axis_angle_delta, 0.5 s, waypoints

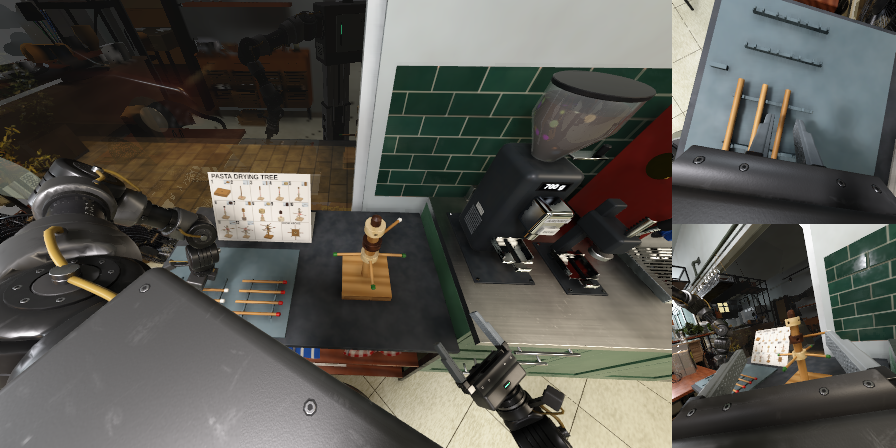R 373 -130 1092, 48 84 24, 87 -50 0, 110. L 218 632 874, -19 38 -90, 90 44 0, 28. Base. Camera 119 37 1610, 58 31 -75, 47 -88 0

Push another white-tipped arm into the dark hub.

right position: 0.0 0.0 0.0
left position: 0.0 -0.1 -4.2; rotation: -0.63 -0.49 -0.60 0.7
base: 0.0 0.0 0.0
